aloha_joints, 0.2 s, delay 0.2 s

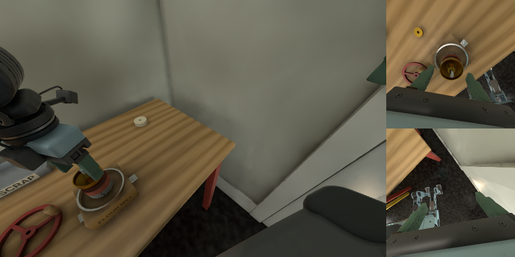R joints 56 131 11 112 -40 104 -156, 299 -399 344, 0 0 -100, 0 -100 0, 110. L joints 145 39 -94 114 -70 92 41, 447 150 151, -1 0 -100, -55 -83 0, 73. Torso joints 303. Base. Camera 223 -30 409, 69 -26 -68, -35 -93 0
[2.537, 0.681, -1.641, 1.988, -1.230, 1.609, 0.718, 0.67, 0.975, 2.282, 0.193, 1.947, -0.690, 1.821, -2.722, 1.00, 0.303, 0.000, 0.000, 0.000]

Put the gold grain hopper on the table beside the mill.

[2.490, 0.686, -1.663, 2.016, -1.285, 1.567, 0.733, 0.67, 0.975, 2.281, 0.193, 1.946, -0.690, 1.821, -2.722, 1.00, 0.303, 0.000, 0.000, 0.000]
